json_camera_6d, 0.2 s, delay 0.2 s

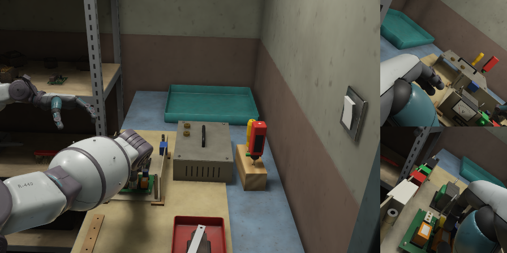R -172 164 1190, -3 79 61, 5 -61 79, 11, tips 24 35 133, 26 78 135, 9 55 79. L -412 -21 1370, 54 70 -47, -80 25 -55, 105, tips 21 5 153, 30 -121 155, 6 -121 154. Base. Camera 1549, 3 -89 -45
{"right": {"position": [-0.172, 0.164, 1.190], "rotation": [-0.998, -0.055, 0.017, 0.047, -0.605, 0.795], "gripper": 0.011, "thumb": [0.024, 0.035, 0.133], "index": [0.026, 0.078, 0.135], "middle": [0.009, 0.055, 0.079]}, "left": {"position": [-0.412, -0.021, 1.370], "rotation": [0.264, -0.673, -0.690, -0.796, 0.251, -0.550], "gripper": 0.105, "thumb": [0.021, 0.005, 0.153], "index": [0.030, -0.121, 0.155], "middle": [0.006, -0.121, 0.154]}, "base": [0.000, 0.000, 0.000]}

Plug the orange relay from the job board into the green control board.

{"right": {"position": [-0.172, 0.170, 1.194], "rotation": [-0.998, -0.055, 0.037, 0.062, -0.593, 0.803], "gripper": 0.000, "thumb": [0.024, 0.042, 0.131], "index": [0.027, 0.071, 0.133], "middle": [0.009, 0.055, 0.079]}, "left": {"position": [-0.412, -0.021, 1.370], "rotation": [0.264, -0.673, -0.690, -0.796, 0.251, -0.550], "gripper": 0.105, "thumb": [0.021, 0.005, 0.153], "index": [0.030, -0.121, 0.155], "middle": [0.006, -0.121, 0.154]}, "base": [0.000, 0.000, 0.000]}
